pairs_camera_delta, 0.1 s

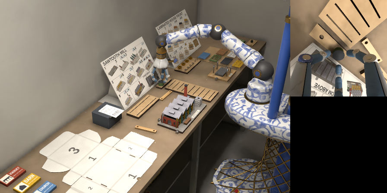R 97 -106 2322, 1 85 53, -28 51 -81, 48, tips 0 -32 146, 27 16 146, -27 16 146. Base. Camera 1180, -1 -85 -53

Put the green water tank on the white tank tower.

position x=+0 y=+14 z=+9 grip=-7 thumb thumb_x=+0 thumb_y=+4 thumb_z=+0 index index_x=-4 index_y=-2 index_z=+0 middle middle_x=+4 middle_y=-2 middle_z=+0
